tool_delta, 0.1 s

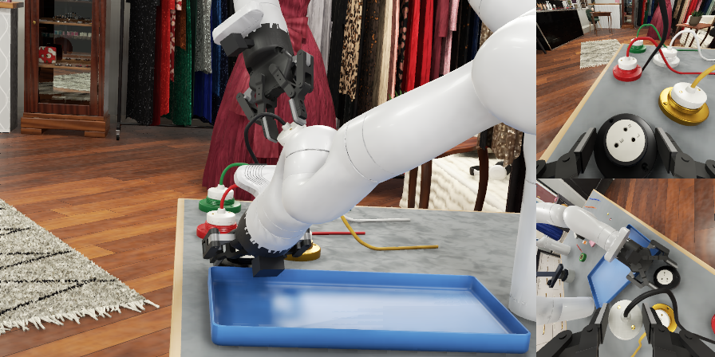R 34 175 1247, 23 71 -66, -69 60 40, 44. L -8 360 1174, -23 56 80, 96 0 28, 74. Camera 380, 1 21 98, 100 -7 0

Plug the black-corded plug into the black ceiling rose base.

R517520501503505468491 L500500500500500500490
